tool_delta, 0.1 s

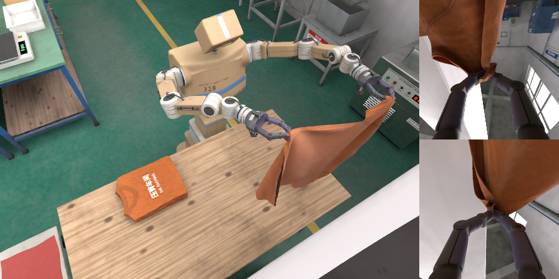R 259 677 469, 74 -18 -64, 65 0 76, 0, tips 0 1 143, 0 10 149. L 692 693 655, 33 -9 -94, 94 0 33, 0, tips 0 4 147, 0 -11 147. Base. Camera 2178, 1 83 55, 100 -1 0

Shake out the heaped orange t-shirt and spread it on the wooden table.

R500500500t500528480i500449457 L500500500t500464473i500548462 B500500500
